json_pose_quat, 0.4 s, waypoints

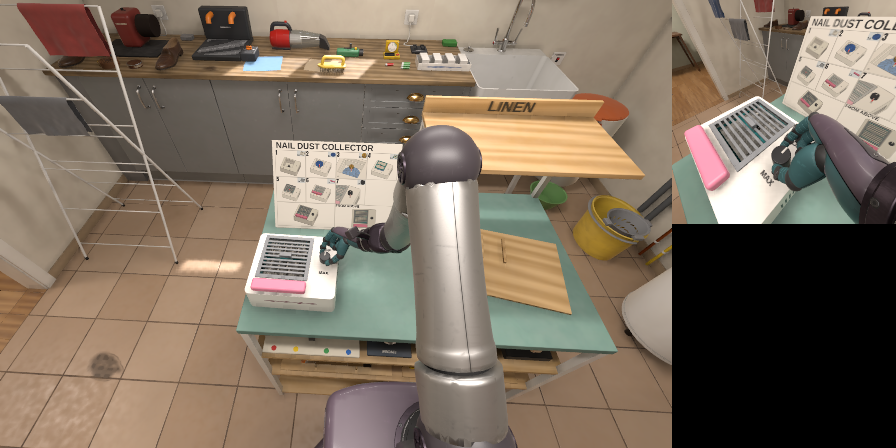R 511 209 118, -27 55 -79, 90 44 0, 15, tips 14 26 124, 15 67 125, 7 45 63, -10 43 56, -22 41 51. Base. Camera 20 158 847, 64 3 -76, 4 -100 0
{"arm": {"position": [0.511, 0.209, 0.118], "rotation": [0.277, -0.502, -0.801, -0.171], "gripper": 0.015, "thumb": [0.014, 0.026, 0.124], "index": [0.015, 0.067, 0.125], "middle": [0.007, 0.045, 0.063], "ring": [-0.010, 0.043, 0.056], "little": [-0.022, 0.041, 0.051]}, "base": [0.000, 0.000, 0.000]}

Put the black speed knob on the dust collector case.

{"arm": {"position": [0.511, 0.210, 0.108], "rotation": [0.277, -0.505, -0.799, -0.172], "gripper": 0.001, "thumb": [0.015, 0.039, 0.120], "index": [0.017, 0.052, 0.121], "ring": [-0.011, 0.043, 0.056], "little": [-0.021, 0.041, 0.052]}}
